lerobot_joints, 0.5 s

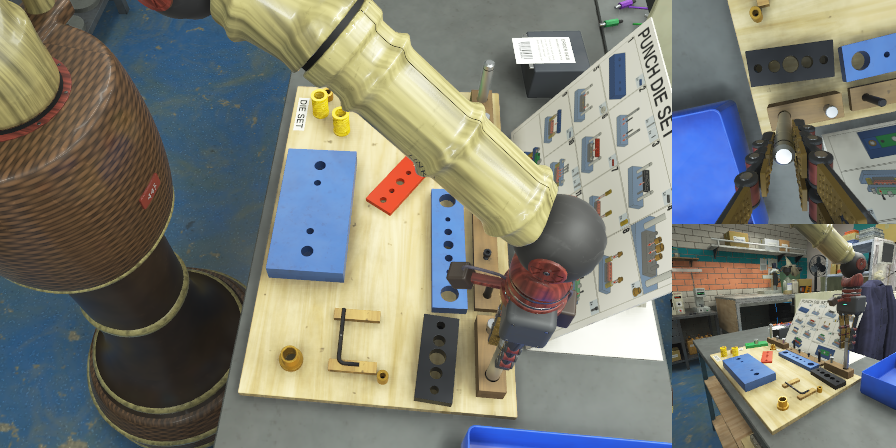R joints 10 60 11 54 0 54 -11, 809 -142 1011, 1 0 -100, -1 100 0, 18. Torso joints 425. Base. Camera 713 -472 1774, -19 51 -84, 96 28 -5
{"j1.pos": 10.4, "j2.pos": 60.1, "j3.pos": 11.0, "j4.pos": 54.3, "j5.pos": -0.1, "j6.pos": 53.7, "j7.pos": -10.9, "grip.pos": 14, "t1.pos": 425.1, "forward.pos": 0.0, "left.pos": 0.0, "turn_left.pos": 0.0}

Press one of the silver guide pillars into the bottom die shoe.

{"j1.pos": 8.6, "j2.pos": 40.7, "j3.pos": 19.8, "j4.pos": 75.9, "j5.pos": -0.1, "j6.pos": 42.9, "j7.pos": -9.1, "grip.pos": 7, "t1.pos": 425.2, "forward.pos": 0.2, "left.pos": 0.0, "turn_left.pos": 0.0}
